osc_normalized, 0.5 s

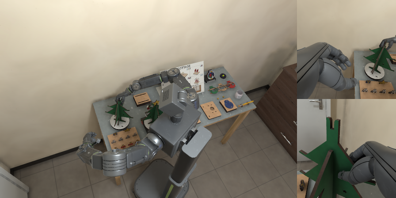R 547 -38 1016, -23 52 -83, 85 52 9, 2, tips 13 31 105, 17 46 106, 4 45 105, -10 41 102, -23 43 92. L 372 314 1219, -6 -64 -76, -100 9 0, 27, tips 13 -20 105, 18 -59 106, 4 -59 105, -10 -59 102, -23 -61 92. Base. Camera -203 614 2436, 35 -48 -80, -76 -65 5

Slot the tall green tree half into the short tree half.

[0.006, -0.002, -0.033, -0.001, 0.001, 0.007, 1.00, 0.000, 0.000, 0.000, 0.000, 0.000, 0.000, 0.000, 0.000, 0.000, 0.000, 0.000, 0.000, 0.000, 0.000, 0.000, 0.000, 0.000, 0.000, 0.000, 0.000, 0.000, 0.34, 0.000, 0.000, 0.000, 0.000, 0.000, 0.000, 0.000, 0.000, 0.000, 0.000, 0.000, 0.000, 0.000, 0.000, 0.000, 0.000, 0.000, 0.000]
